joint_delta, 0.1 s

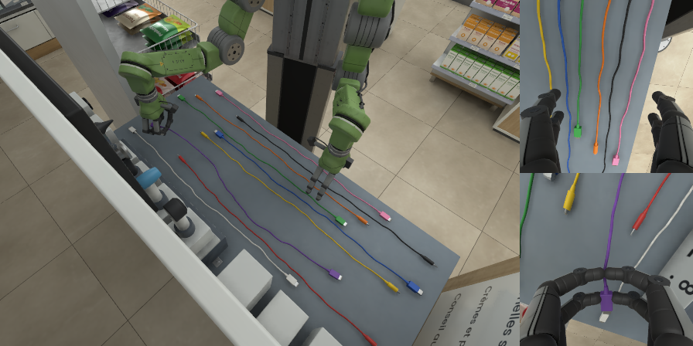R joints 25 -18 38 90 126 140 93, 390 -343 70, 1 0 -100, 99 13 1, 0, tips 18 -9 130, 18 5 130, -18 14 129, -18 -14 129. L joints 9 -5 -8 129 114 155 90, 351 238 69, 0 0 -100, -96 26 0, 126, tips 18 74 147, 18 -74 147, -18 -74 147, -18 74 147. Torso joints 835. Base. Camera 843 216 821, -48 -20 -85, -39 92 1

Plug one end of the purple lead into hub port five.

R436508500491507498472500t500518485i500473475m500473480r500528479 L501499500500501500500500i500500500 B500500500
